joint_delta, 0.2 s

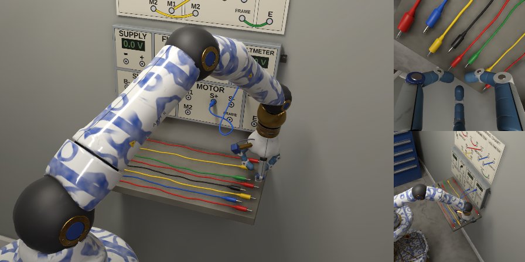R joints 24 50 -5 75 16 50 -50, 605 -235 866, 16 9 -98, 96 22 18, 22, tips 0 -19 133, 16 9 133, -16 9 133. Torso joints 520. Base. Camera -290 -312 1456, 85 25 -47, 30 -95 5

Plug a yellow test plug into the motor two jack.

R474569496371495548548501t500500500i500500500m500500500 B500500500
